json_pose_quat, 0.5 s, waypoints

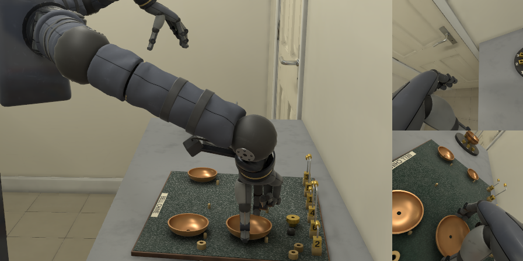R 280 -672 33, 0 0 -100, 65 76 0, 76, tips 15 -1 124, 24 90 125, 7 90 125, -10 40 66, -21 39 59. L 484 105 247, 0 0 -100, -100 0 0, 96, tips 15 12 123, 21 -106 124, 4 -106 125, -13 -107 122, -28 -104 102. Base. Camera -248 -1460 491, 45 85 -29, 88 -47 0
{"right": {"position": [0.280, -0.672, 0.033], "rotation": [0.002, -0.348, -0.938, 0.002], "gripper": 0.076, "thumb": [0.015, -0.001, 0.124], "index": [0.024, 0.090, 0.125], "middle": [0.007, 0.090, 0.125], "ring": [-0.010, 0.040, 0.066], "little": [-0.021, 0.039, 0.059]}, "left": {"position": [0.484, 0.105, 0.247], "rotation": [0.001, 0.707, -0.707, 0.000], "gripper": 0.096, "thumb": [0.015, 0.012, 0.123], "index": [0.021, -0.106, 0.124], "middle": [0.004, -0.106, 0.125], "ring": [-0.013, -0.107, 0.122], "little": [-0.028, -0.104, 0.102]}, "base": [0.000, 0.000, 0.000]}

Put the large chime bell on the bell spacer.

{"right": {"position": [0.280, -0.671, 0.034], "rotation": [0.000, -0.348, -0.938, -0.001], "gripper": 0.061, "thumb": [0.015, 0.008, 0.126], "index": [0.023, 0.087, 0.126], "middle": [0.006, 0.085, 0.125], "ring": [-0.010, 0.040, 0.063], "little": [-0.020, 0.039, 0.056]}}
